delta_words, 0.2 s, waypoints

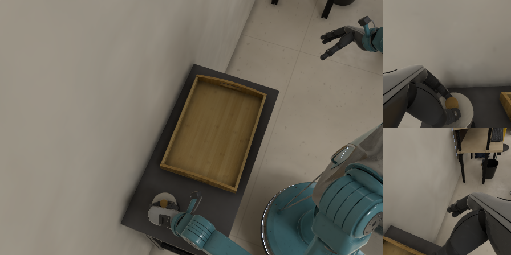R 371 1006 704, -78 62 -7, 26 42 87, 96, tips 15 -12 123, 21 106 124, 4 106 125. L -131 1185 262, -3 86 51, 100 0 5, 9, tips 16 -29 124, 16 -62 126, 6 -45 62. Base. Camera 1284, -3 92 40, 100 4 0

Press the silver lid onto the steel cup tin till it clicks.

R right 0 L down 8 tipaway 0 close 9t502485495i502516495m500500500 B500500500
